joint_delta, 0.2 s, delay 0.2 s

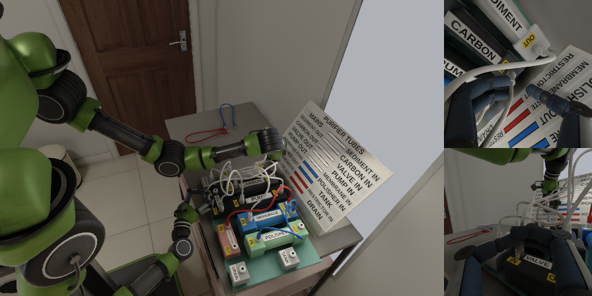R joints -27 -23 103 114 -44 -35, 441 39 965, 87 44 24, 44 -90 5, 0, tips 0 -7 125, 12 -2 125, -12 13 132. L joints -24 42 68 -38 -81 -127, 730 25 984, 12 5 -99, 83 54 13, 22, tips 0 20 129, 12 -20 131, -12 -18 130. Torso joints 627. Base. Camera 250 -514 1757, 30 65 -70, 91 -41 1

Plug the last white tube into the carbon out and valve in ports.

R500500499500499499500t500519485i500493495m500476485 L506485536504487482499t500500500i500500500m500501500 B500500500
